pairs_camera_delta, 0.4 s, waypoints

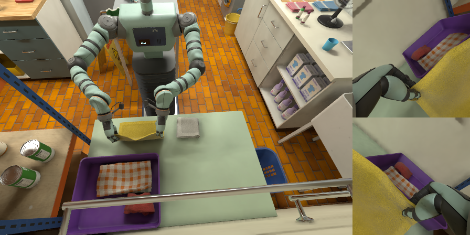R -296 104 803, 13 57 81, 7 81 -58, 0, tips 13 32 105, 18 41 105, 6 41 105. L -87 83 802, -14 58 81, -8 -82 57, 0, tips 13 -33 106, 19 -42 106, 2 -41 105. Base. Camera 1716, 1 -50 -86

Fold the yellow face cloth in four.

R: position x=+1 y=+29 z=+9 rotation rx=+0.3 ry=-0.2 rz=-0.1 thumb thumb_x=+4 thumb_y=+30 thumb_z=-15 index index_x=-2 index_y=-19 index_z=-10 middle middle_x=-2 middle_y=-9 middle_z=-6 | L: position x=+2 y=+28 z=+8 rotation rx=+0.3 ry=+0.0 rz=+0.1 thumb thumb_x=+3 thumb_y=-32 thumb_z=-16 index index_x=-4 index_y=+21 index_z=-12 middle middle_x=+3 middle_y=+8 middle_z=-5 | base forward=+0 left=+0 turn_left=+0.0
